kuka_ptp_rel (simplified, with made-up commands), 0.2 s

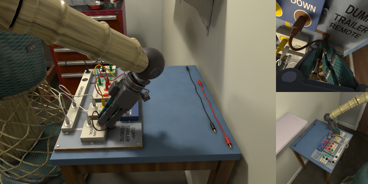R joints 124 32 36 102 133 87 23, 627 -251 53, -56 -19 -81, 32 -95 0, 15. Torso joints 512. Camera 850 -690 493, -21 79 -58, 97 23 -3

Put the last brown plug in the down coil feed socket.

PTP_REL {A1 0.04, A2 0.08, A3 0.01, A4 0.06, A5 -0.18, A6 -0.12, A7 -0.17}
GRIP(20.1)
